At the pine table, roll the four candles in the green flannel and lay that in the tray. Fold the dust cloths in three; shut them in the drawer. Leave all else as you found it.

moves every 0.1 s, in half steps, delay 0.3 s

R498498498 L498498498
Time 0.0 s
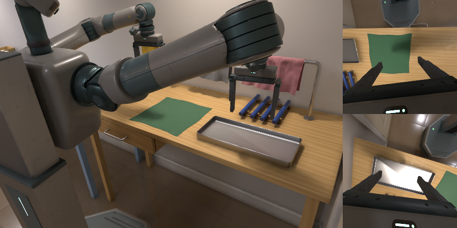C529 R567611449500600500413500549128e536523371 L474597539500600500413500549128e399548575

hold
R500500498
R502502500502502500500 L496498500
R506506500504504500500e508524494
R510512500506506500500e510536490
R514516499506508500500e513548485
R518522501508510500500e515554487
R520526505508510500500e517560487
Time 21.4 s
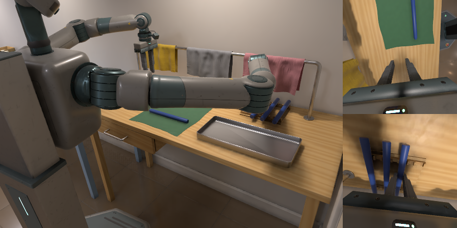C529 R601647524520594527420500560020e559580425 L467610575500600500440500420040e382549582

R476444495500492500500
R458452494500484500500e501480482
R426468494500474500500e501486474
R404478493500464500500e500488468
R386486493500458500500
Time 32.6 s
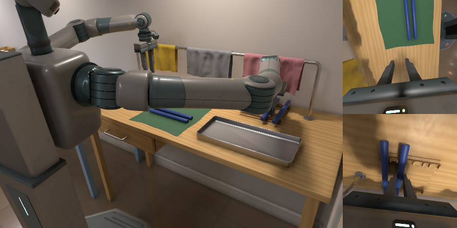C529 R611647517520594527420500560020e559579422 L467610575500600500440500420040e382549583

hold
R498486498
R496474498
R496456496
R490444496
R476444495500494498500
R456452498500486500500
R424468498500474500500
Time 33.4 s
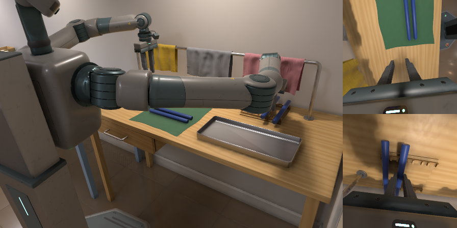C529 R611643517520594527420500560020e559578421 L467610575500600500440500420040e382549583

R396478501500464500500e498490464
R378486502500458500500e498490464
R370490502500454500500
R368494502500454502500
R368496502500454502500
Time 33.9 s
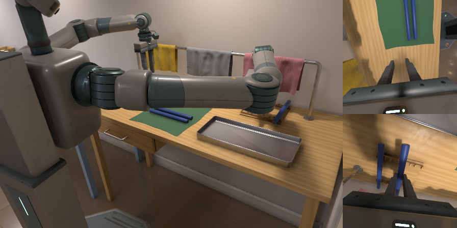C529 R601636516518594529414500550020e559575416 L467610575500600500440500420040e382549583

R372498506500454502500
R374498510500454502500
R379500516500454502500
R381502520500454502500
R385502526500454500500e504504532
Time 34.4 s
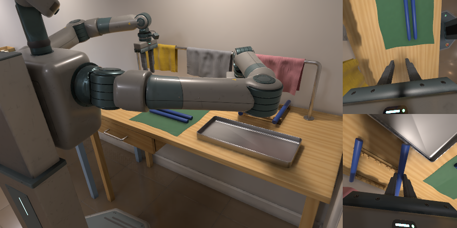C529 R572635517506594534401501517020e559574410 L467610574500600500440500420040e382549582

R389502527500454500500
R393502531500454500500
R395504533500454502500
R398504535500454500500
R400504535500454500500
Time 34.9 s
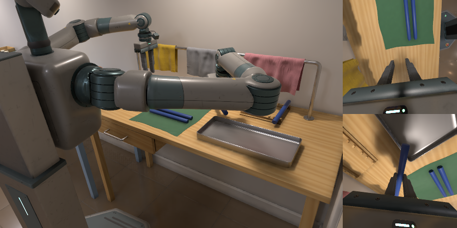C529 R548636522495594534401501484020e559575413 L467610575500600500440500420040e382550582

R398504535500454500500
R400506535500454502500
R400506535500454502500
R400508535500454500500e490512583
R403508533500456500500
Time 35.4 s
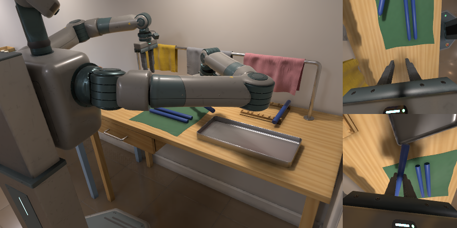C529 R527637529484594530412500452020e559578425 L467610575500600500440500420040e382549582

R409510530500460500500
R425512526502466500500
R443516519502474500500
R463522512502484500500 L498498498
R474528507500490500500
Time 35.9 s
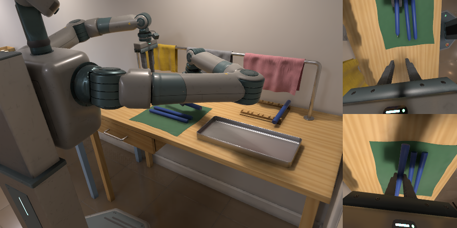C529 R508640536475594523432500427020e557581441 L467610575500600500440500420040e382549582

R486534503
R492538500
R496534500
R498526500
R498514500
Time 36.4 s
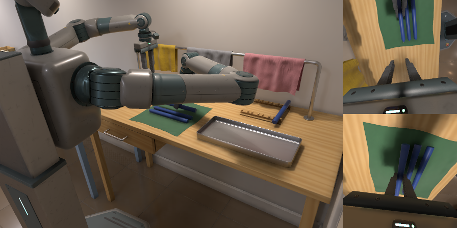C529 R501646539473594521440500420020e555584448 L467610574500600500440500420040e382549582

hold
hold
hold
hold
hold
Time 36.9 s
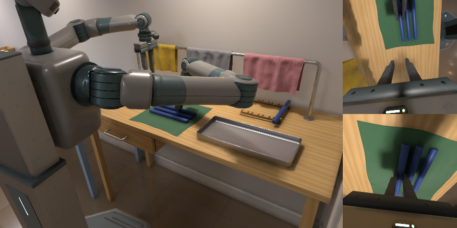C529 R501650539473594521440500420020e555587448 L467610574500600500440500420040e382549582

hold
hold
R500498498
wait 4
R496498500500500500510
R496498500500500500507
hold
hold
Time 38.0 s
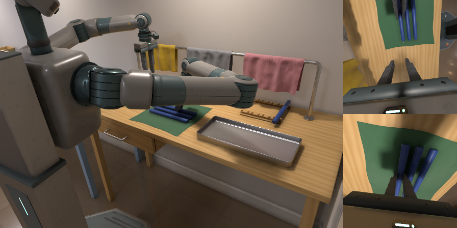C529 R501650538473594521440500420020e555587447 L467610574500600500440500420040e382549582

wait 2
R498486498
R498472498
R500452498
R506442496500502500500
R524446491500510500500e509470484
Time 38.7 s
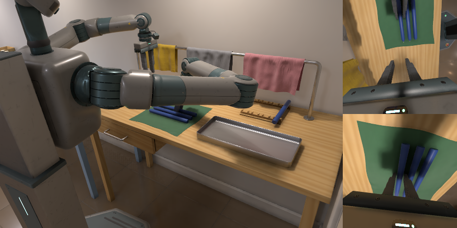C529 R501650539473594521440500420027e555587447 L467610574500600500440500420040e382549582

R545456482500520500500e512468465
R571468473500530500500
R588474466500538500500
R600480461500542500500
R604484459500544500500
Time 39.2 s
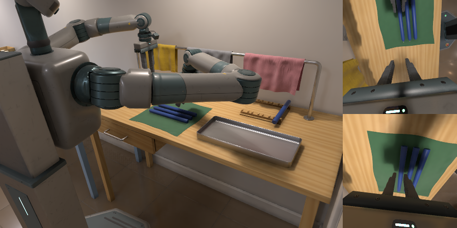C529 R506640537474594523434500424027e557582445 L467610575500600500440500420040e382549582

R606486459500544498500
R606488459500544498500
R604488459500544498500
R604488459500544500500
R604488459500544500500
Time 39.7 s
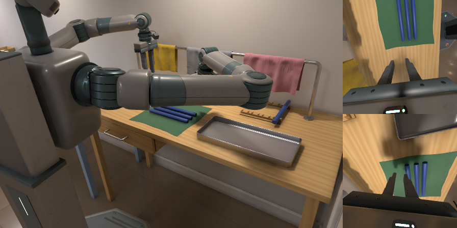C529 R527636529482594529415500447027e559578428 L467610574500600500440500420040e382549582

R608490461500546500500
R610490461500546500500e498482456
R610492465500544498500 Le502496498
R612492465500544498500
R615494468500544498500
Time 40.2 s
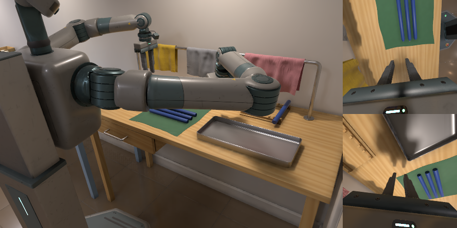C529 R550635521492594534403499477027e559576414 L467610574500600500440500420040e382549582

R619496470500544500500
R621498472500544500500
R623500474500544500500
R623502476498544498500
R625502478498546498500
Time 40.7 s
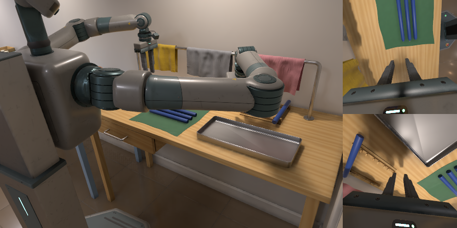C529 R574634514502594534400499509027e559573407 L467610574500600500440500420040e382548582

R625502478500546498500
R625502476500546498500
R621502476500544498500
R603500481500536498500
R579498484500528498500
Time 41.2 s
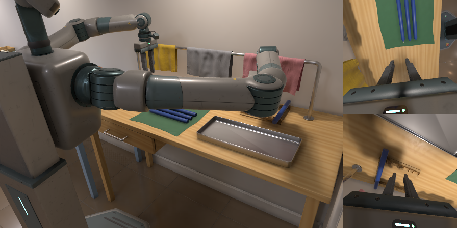C529 R601635509513594531409499540027e559574409 L467610575500600500440500420040e382548582

R548498492500518496500
hold
hold
hold
hold
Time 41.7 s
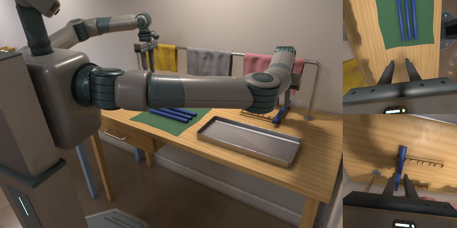C529 R619636506520594527420499560027e559575415 L467610575500600500440500420040e382548582

R498504500500500500509
R500512502
R502526506e501508520
R504534510e501506524
R505540512e501512528
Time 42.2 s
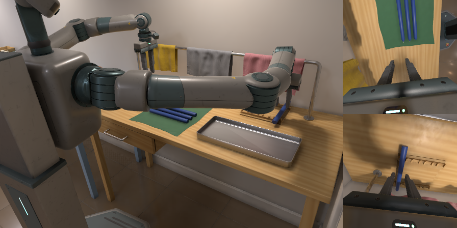C529 R620636506521594527420500560036e559575416 L467610574500600500440500420040e382548582

R504542510
R504536508
R502528506
R500514504
hold
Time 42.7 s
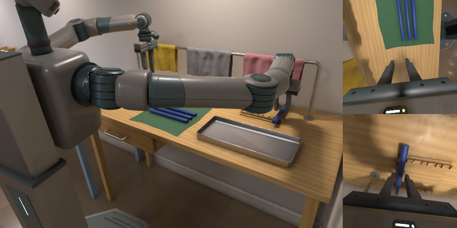C529 R621644508520594527420500560036e559576419 L467610574500600500440500420040e382548582

hold
hold
R498496498500500500496
hold
R498496498500500500496
hold
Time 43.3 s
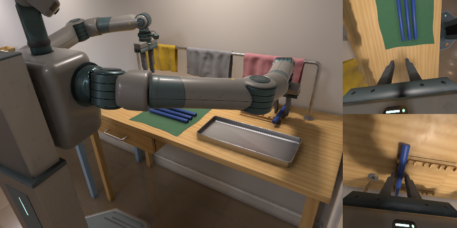C529 R622647509520594527420500560036e559578420 L467610574500600500440500420040e382548582

R496496500500500500496
hold
R498498500500500500496
hold
R498498498500500500496
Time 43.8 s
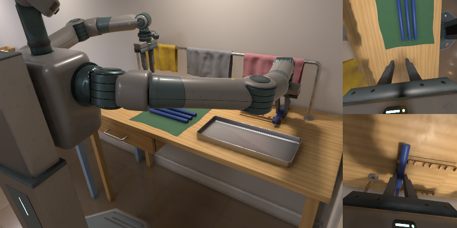C529 R622647509520594527420500560024e559578420 L467610574500600500440500420040e382548582

hold
R498498498500500500496
hold
R498498498500500498505
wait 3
R496488498
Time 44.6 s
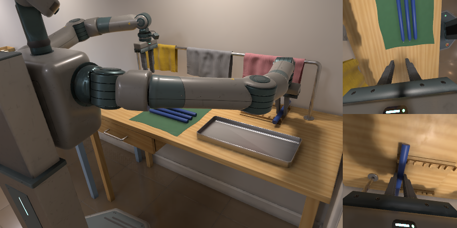C529 R622647509520594527420500560020e559578420 L467610574500600500440500420040e382548582

R496476498
R496456496
R492444496500498500500
R478444499500494500500
R458454502500488500500
R428466505500480500500
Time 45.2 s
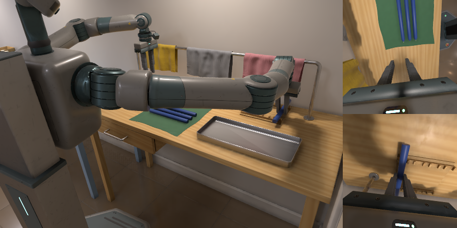C529 R622645508521594527420500560020e559577419 L467610574500600500440500420040e382548582

R404476507500470500500
R384484510500464502500
R376490510500462502500e496492464
R372494510500460502500
R372496510500460502500
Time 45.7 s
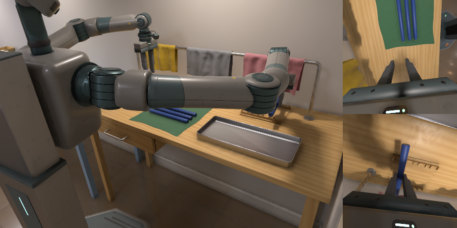C529 R612636509518594529415501552020e559575414 L467610574500600500440500420040e382548582

R372496512500458502500
R373496514500458502500
R375498520500458502500
R375500528500456502500
R379500534500456502500
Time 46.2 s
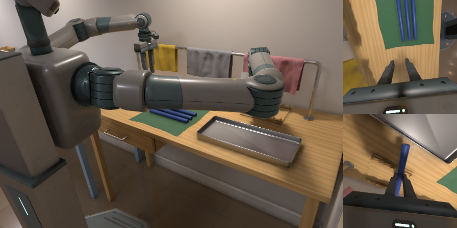C529 R587635511509594533404501526020e558573407 L467610574500600500440500420040e382548582

R384502540500456500500e506504540
R390502541500456500500e506504546
R392502545500454500500e505512558
R396502549500454502500e503516564
R398504551500456502500e501518572
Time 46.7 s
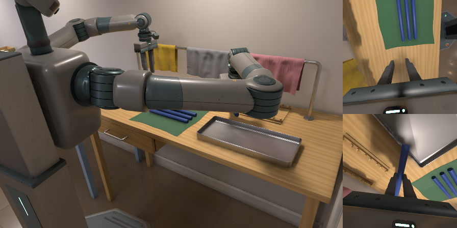C529 R562636517499594534400500495020e559575409 L467610574500600500440500420040e382548582

R400506551500456500500e501512572
R400504553502456500500
R402504553502456500500
R402504553502456502500
R402506553500456500500
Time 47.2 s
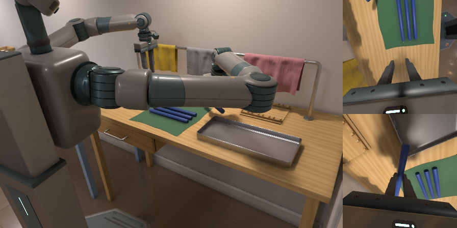C529 R540637527487594531407500464020e559577421 L467610574500600500440500420040e382548582

R404506551500456500500
R410510546500458500500
R420510542502464500500
R436512533502472500500
R451514524502478500500
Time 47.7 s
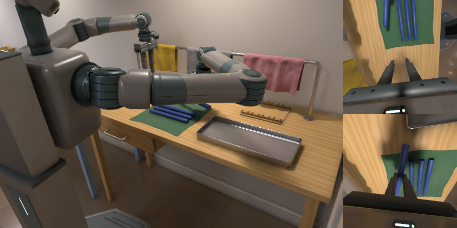C529 R520639538478594526423500436020e558580439 L467610574500600500440500420040e382548582

R467520516500486500500
R476528509500490500500
R486534505e493514516
R492538502e494514510
R498532500
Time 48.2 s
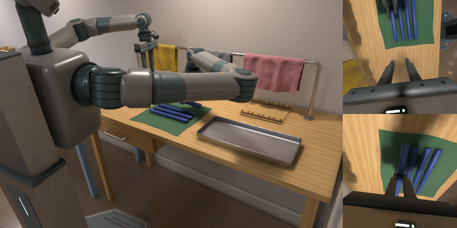C529 R508642545473594521438500421020e555583451 L467610574500600500440500420040e382548582

R500526498
hold
R498506498
hold
hold
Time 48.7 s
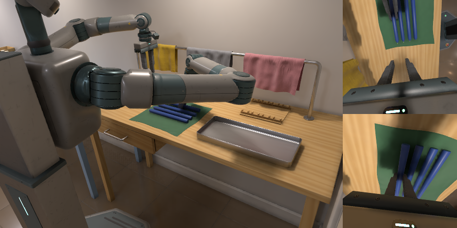C529 R506649546473594521440500420020e554586452 L467610574500600500440500420040e382548582

hold
R496498500500500500510
R496498500500500500508
hold
R498498498
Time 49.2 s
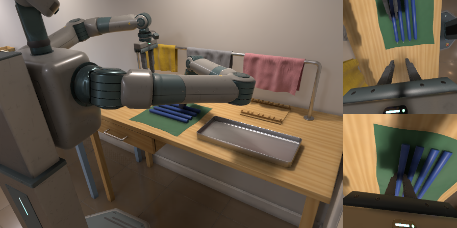C529 R506650546473594521440500420020e554587452 L467610574500600500440500420040e382548582

hold
hold
R500486498 L508510498500500498504
R500476498 L518522497
R504460496 L534542494
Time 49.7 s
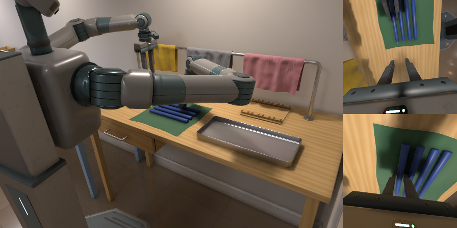C529 R506651546472594521440500420028e554587452 L467610574500600500440500420040e382548582

R506454494 L544552494
R506460496 L536542494
R502476498498500498500 L520524497
hold
hold
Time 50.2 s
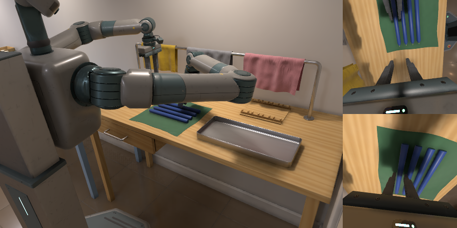C529 R507645545473594521440500420028e555585451 L473617574500600500440500420044e386552581

R498498498500500500500
hold
R508496498498500498516 L508510498
R520490497494500492500 L526532495
R538488498489500484500 L544554494
